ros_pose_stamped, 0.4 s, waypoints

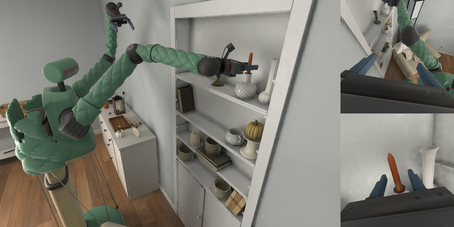R 856 -740 667, 97 -24 -7, -24 -97 0, 56. L 528 45 826, 13 -78 -61, -99 -10 -7, 110. Camera 120 -1299 852, 43 79 -44, 87 -49 -2
right_pose: {position: {x: 0.8559, y: -0.7396, z: 0.6673}, orientation: {x: 0.726, y: -0.089, z: 0.677, w: 0.083}}
right_gripper: {position: 0.0561}
left_pose: {position: {x: 0.5282, y: 0.0451, z: 0.8259}, orientation: {x: 0.655, y: -0.612, z: 0.350, w: 0.271}}
left_gripper: {position: 0.1100}

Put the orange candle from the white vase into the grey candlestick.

right_pose: {position: {x: 0.8557, y: -0.7378, z: 0.6679}, orientation: {x: 0.725, y: -0.088, z: 0.677, w: 0.084}}
right_gripper: {position: 0.0125}
left_pose: {position: {x: 0.5281, y: 0.0464, z: 0.8259}, orientation: {x: 0.655, y: -0.612, z: 0.351, w: 0.271}}
